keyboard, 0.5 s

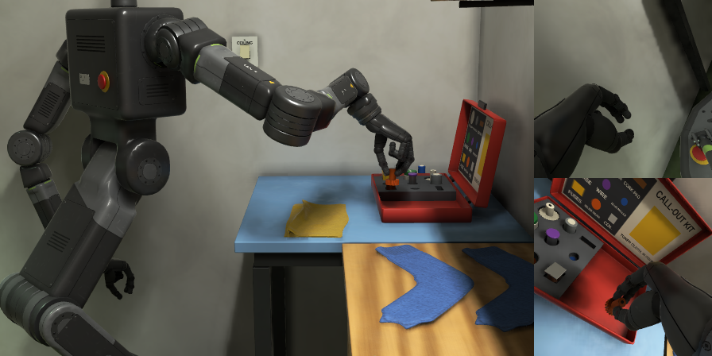R 286 373 1719, 0 100 0, 100 0 -4, 8, tips 14 33 124, 24 55 126, 6 56 125, -10 42 56, -22 42 51. L -434 786 2049, 18 96 21, -63 28 -72, 16, tips 15 -31 124, 23 -62 125, 7 -63 125, -10 -40 66, -21 -39 59. Base. Camera 1274, -1 22 98, 100 2 0

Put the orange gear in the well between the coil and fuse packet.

R> d12 w113 q5 x8 thumb 0 -1 1 index 1 1 1 ring 0 1 -1
